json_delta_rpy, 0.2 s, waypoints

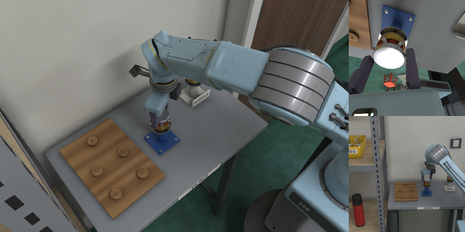R 319 -468 131, 0 0 -100, -89 -46 0, 60. Camera 650 -51 805, -39 -45 -80, -75 66 0

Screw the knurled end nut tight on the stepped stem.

{"arm": {"position": {"x": 9.2, "y": -10.8, "z": 0.0}, "rotation": {"roll": 0.0, "pitch": 0.0, "yaw": 28.0}}}
